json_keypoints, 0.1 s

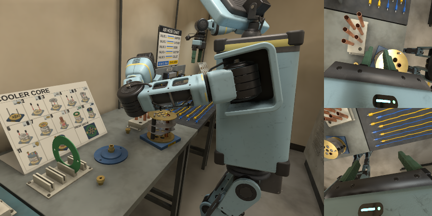R 339 -369 405, 0 0 -100, 0 -100 0, 110. L 442 -44 228, -4 -49 -87, -100 7 1, 30. Base. Camera -27 836 493, 41 -85 -32, -89 -46 9
{"right": {"points": [338.9, -368.3, 525.5, 339.2, -303.6, 405.3, 339.0, -433.6, 405.6]}, "left": {"points": [447.2, 15.4, 331.9, 417.3, -42.1, 227.9, 466.8, -45.6, 227.5]}, "base": [0.0, 0.0, 0.000]}

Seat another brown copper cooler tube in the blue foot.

{"right": {"points": [339.0, -368.6, 525.4, 339.3, -303.7, 405.4, 339.0, -433.7, 405.5]}, "left": {"points": [484.7, 0.2, 317.3, 460.1, -59.9, 213.4, 509.7, -59.3, 213.2]}, "base": [0.1, 0.0, 0.000]}
